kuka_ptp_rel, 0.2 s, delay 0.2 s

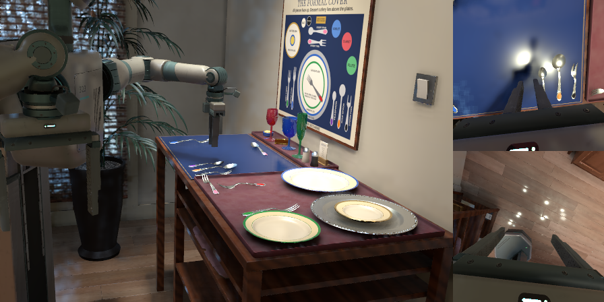R joints 109 105 -80 130 -75 115 -102, 275 -550 222, 0 0 -100, -77 -64 0, 128. L joints 101 93 -102 119 89 -90 50, 400 554 84, 0 1 -100, 40 -91 -1, 28. Torso joints 655. Base. Camera 625 -1240 532, -9 96 -26, 99 11 4

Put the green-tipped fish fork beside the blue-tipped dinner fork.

R: PTP_REL {A1 -0.01, A2 0.06, A3 -0.04, A4 0.04, A5 -0.04, A6 -0.05, A7 -0.04}
L: PTP_REL {A1 1.24, A2 -7.56, A3 -2.17, A4 0.65, A5 0.58, A6 1.84, A7 7.99}
